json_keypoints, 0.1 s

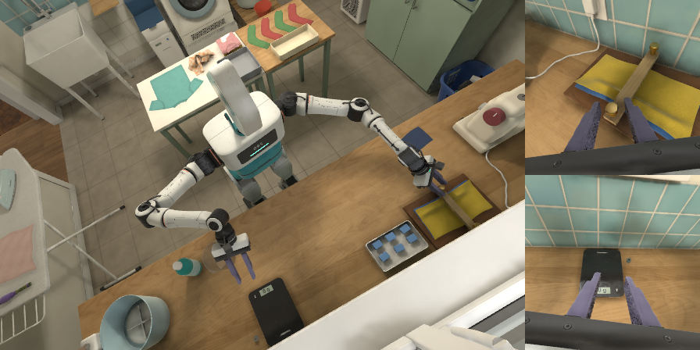R 556 -343 244, 67 -21 -71, -30 -95 0, 44. L 731 526 80, 62 38 -69, 52 -85 0, 44. Base. Camera 715 -154 1230, -42 9 -90, 56 81 -18
{"right": {"points": [475.1, -317.6, 328.6, 565.7, -312.4, 243.7, 546.4, -373.8, 243.8]}, "left": {"points": [657.2, 481.1, 162.6, 747.9, 499.2, 79.7, 714.4, 553.7, 79.6]}, "base": [0.0, 0.0, 0.000]}

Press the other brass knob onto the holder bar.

{"right": {"points": [474.7, -317.8, 328.6, 565.2, -312.6, 243.7, 546.0, -374.0, 243.9]}, "left": {"points": [653.8, 479.5, 163.0, 743.6, 497.0, 79.0, 710.0, 551.5, 78.9]}, "base": [-0.1, 0.0, 0.000]}
